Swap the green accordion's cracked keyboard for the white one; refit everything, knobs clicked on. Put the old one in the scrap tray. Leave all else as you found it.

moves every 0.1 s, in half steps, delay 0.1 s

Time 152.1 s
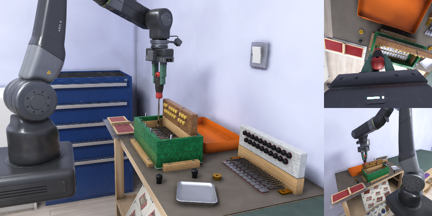C513 R496540519500600500555500417031e426439476

R499498498500606500500
R495500496502606499500
R495500496502604499500
R497498500500604500500
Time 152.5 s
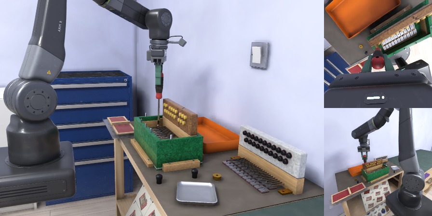C513 R496540519500600500479500402031e426439476

R498498501500606500500
R500498500500606500500
R498500497502598499500
R498508497502560499500
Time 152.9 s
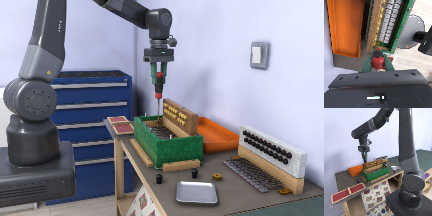C513 R496540519500600500421500439031e426439476

R499514498500514500500
R499510498500460500500
R500504497500416500500
R500504497500396500500
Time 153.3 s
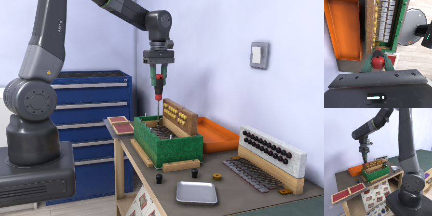C513 R496541519500600500413500450031e426439477

R500504497500394500500
R500504497500394500500
R497504500499392498500
R499504498499392498500
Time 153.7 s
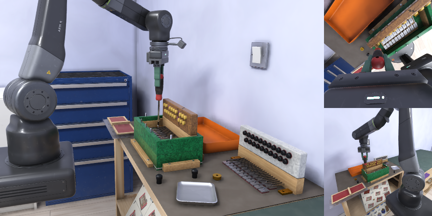C513 R496541519500600501483501401031e426439477

R503504500498392501500
R503504500498394501500
R502504499500394500500
R496504498500392497500
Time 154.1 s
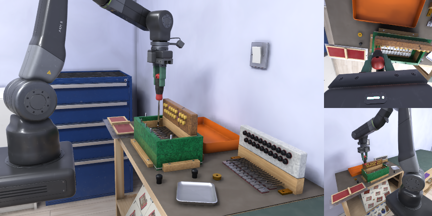C513 R496541519500600500559500419031e427439477

R498504501499392498500
R502504499500392500500
R499504498500394500500
R498504501499394498500
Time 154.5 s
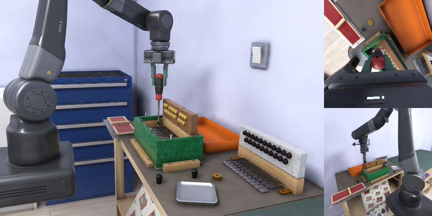C513 R496541519500600500597500477031e427439477

R498504501499392498500
R499504498500392500500
R498504497502392499500
R499504498500394500500
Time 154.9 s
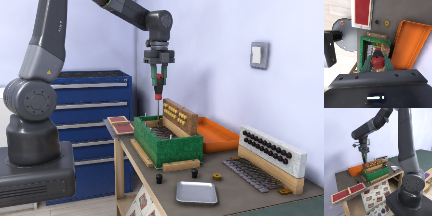C513 R496541519500600500578500562031e426439477

R499504498500394500500
R499504498500392500500
R499504498500392500500
R497504500499392498500
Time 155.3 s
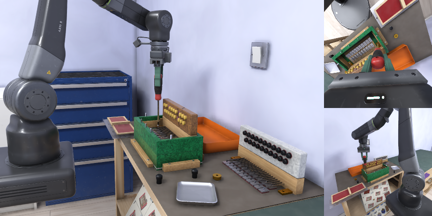C513 R496541519500600500509500600031e426439477

R497504500499400498500
R499504498500438500500
hold
hold
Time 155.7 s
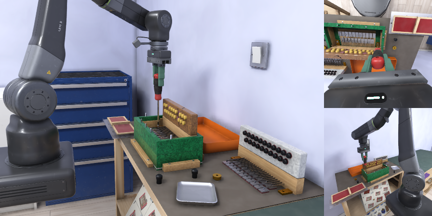C513 R496541520500600500455500589031e426439477

R500504500500498500500
hold
hold
R499496498
R498488497502506499500
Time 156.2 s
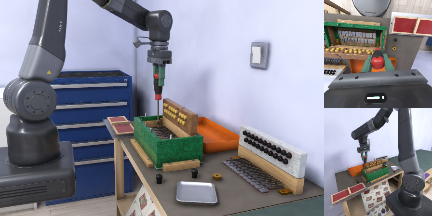C513 R496541520500600500454500589031e426439477

R498486497502544499500
R499492498500584500500
R499498498500602500500
R499500498500604500500
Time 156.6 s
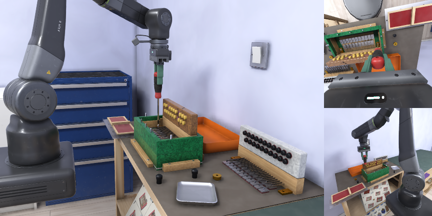C513 R496539519500600500485500599031e425439476

R499498498500604500500
R500498500500604500500
R500498500500604500500
R499498498500606500500
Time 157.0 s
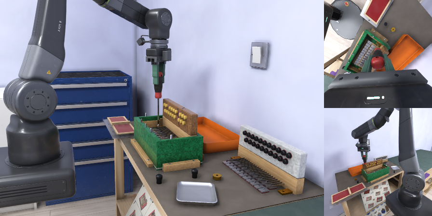C513 R496540519500600500560500580031e426439476

R499498498500606500500
R499500498500604500500
R499500498500604500500
R499498498500606500500
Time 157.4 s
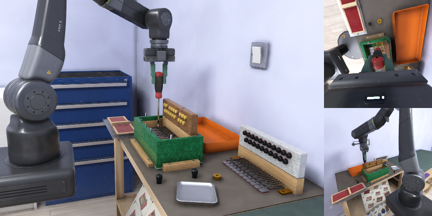C513 R496540520500600500599500512031e426439476

R501498494501606502500
R501498494501604502500
R499498498500604500500
R499498498500606500500
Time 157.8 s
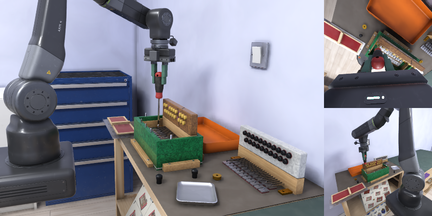C513 R496540519500600500578500437031e426439476

R499498498500606500500
R497498500500606500500
R497500500500604500500
R499500498500604500500
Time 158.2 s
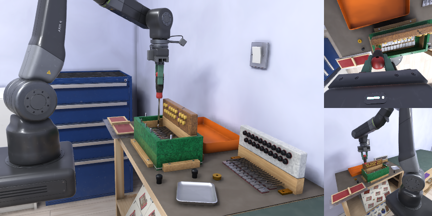C513 R496539519500600500508500400031e426439476

R499498498500606500500
R499498498500606500500
R495498496502604499500
R495500496502598499500
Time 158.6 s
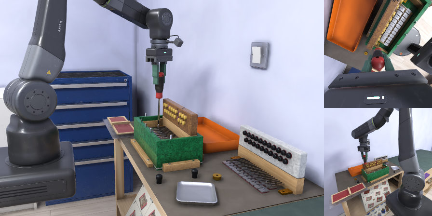C513 R496540519500600500434500425031e426439476

R497508500500562500500
R499514498500514500500
R500510497500458500500
R500504497500416500500
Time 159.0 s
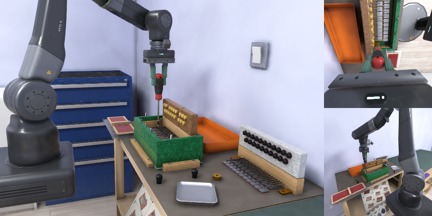C513 R496541519500600500408500461031e426439477

R497504500499398498500
R497504500499392498500
R502504499500392500500
R503504500498394501500
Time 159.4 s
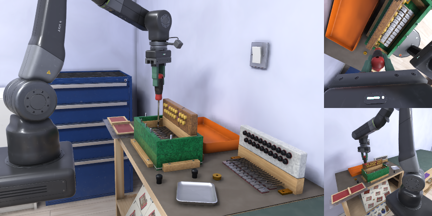C513 R496541519501600500455501411031e426439476

R502504499500394500500
R500504500500392500500
R500504500500392500500
R500504500500392500500
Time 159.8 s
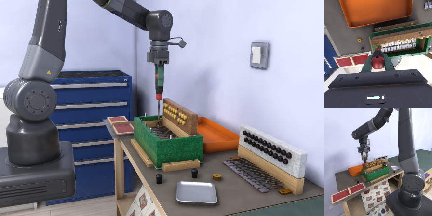C513 R496541519500600500533500406031e427439477

R498504497502394499500
R498504497502394499500
R498504501499392498500
R497504500499392498500
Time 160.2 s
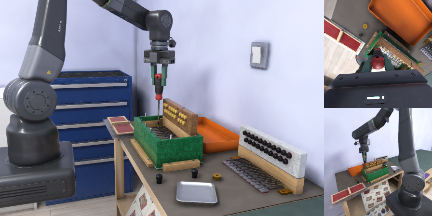C513 R496541519500600501591500458031e426439477

R500504500500394500500
R499504498500394500500
R500504500500392500500
R496504501499392498500
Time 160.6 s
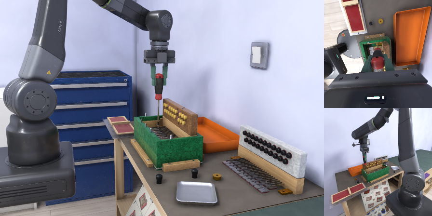C513 R496541519500600500593500536031e426439477

R499504498500394500500
R499504498500394500500
R499504498500392500500
R499504498500392500500
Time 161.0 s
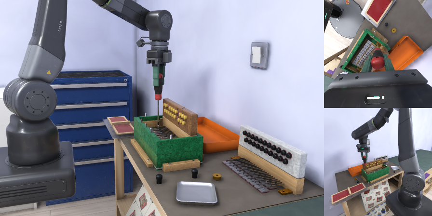C513 R496541519500600500539500592031e426439477

R499504498500394500500
R499504498500400500500
R499504498500436500500
hold
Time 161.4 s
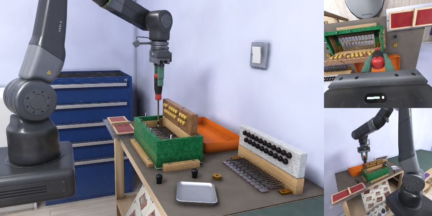C513 R496541519500600500462500593031e426439477

hold
hold
R497488500499506498500
R497470500499514498500
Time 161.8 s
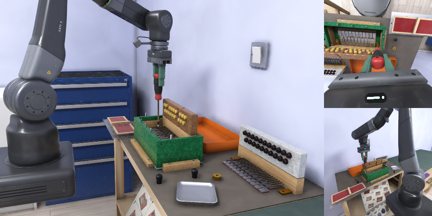C513 R496541519500600500454500589031e426439477

R498452497500512500500
R495446489502512499500
R493462480502540499500
R494482477500570500500
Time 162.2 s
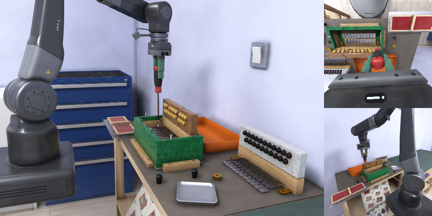C513 R496533519500600500463500593031e423438474

R498494472500586503500
R493496469500590500500
R491496467500592500500
R490496465500592500500
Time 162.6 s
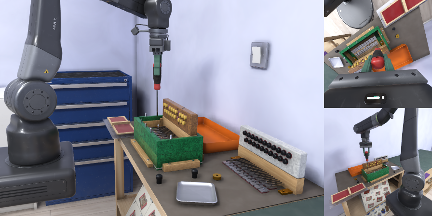C513 R495530513500600500522500597031e420436470

R493496466500592500500
R495496469498592501500
R497496468498592501500
R497498465500592500500
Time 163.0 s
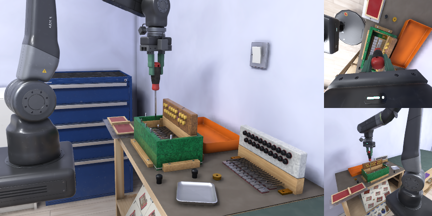C513 R493530507500600500575500567031e417436467

R497498465500592500500
R499498467500592500500
R501498467500592500500
R503498469500592500500
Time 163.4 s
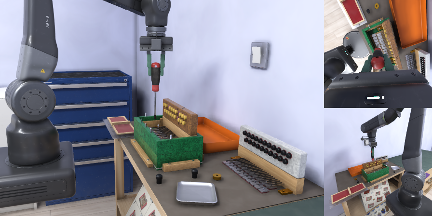C513 R493529499500600500600500494031e415435464

R504498470500592500500
R506498471498592501500
R509498471498592501500
R508498470500590500500
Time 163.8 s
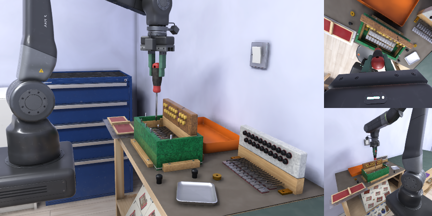C513 R494529492500600500572500430031e415435462

R509498467500590500500
R506498471499592498500
R508500473499592498500
R512500472500592500500
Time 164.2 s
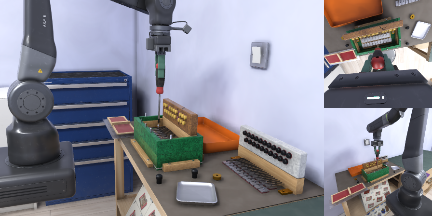C513 R497529486500600500510500401031e415435461

R515498472500592500500
R515498472500592500500
R515500472500592500500
R516500471500592500500
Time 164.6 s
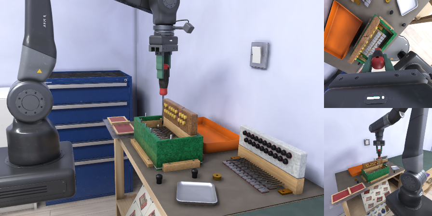C513 R500529480500600500443500418031e416435461

R517498476499592498500
R517498476499592498500
R520498476500592500500
R523500477500592500500
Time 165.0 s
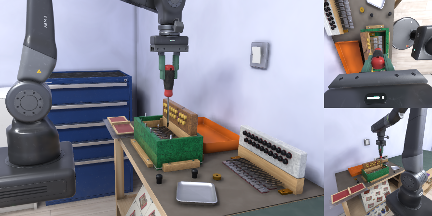C513 R504529474500600500403500474031e419435461

R524500478500592500500
R519502482499592498500
R516504484499592498500
R517506483500588500500
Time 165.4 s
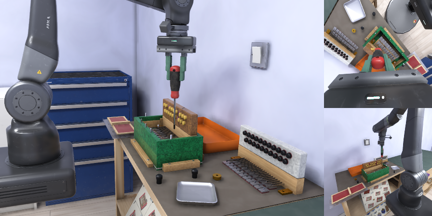C513 R509529469500600500410500543031e424436461

R516512484500576500500
R514518485500560500500
R509530489499534498500
R505538494
